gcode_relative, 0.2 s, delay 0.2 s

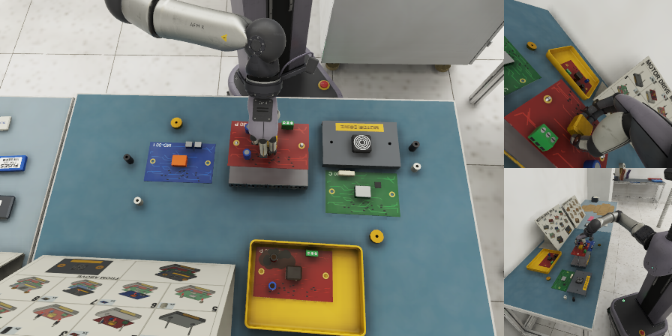R 444 -324 133, 0 0 -100, 84 -54 0, 23, tips 13 20 104, 20 55 105, 5 55 105, -9 36 47. Base. Camera 711 -471 775, -34 13 -93, 47 88 -5

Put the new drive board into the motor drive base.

G91 G1 X-0.1 Y0.0 Z-26.0 A0.0 B0.0 C0.0 S7.7
